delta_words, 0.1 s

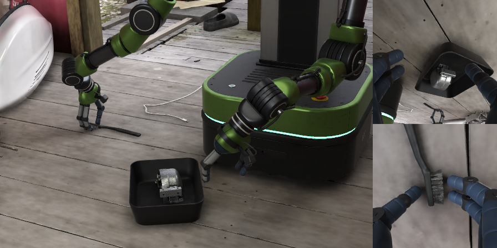R -367 922 2021, 1 100 0, -53 1 -85, 34, tips 0 -27 145, 12 25 146, -12 25 146. L 70 760 1349, -16 94 29, -89 -1 -45, 82, tips 0 50 145, 12 -49 147, -12 -49 147. Camera 939, -1 42 91, 100 3 0

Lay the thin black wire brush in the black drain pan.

R right 2 down 4 near 1 tipaway 0 close 17t500505500i500496500m500496500 L right 0 open 1m500500499
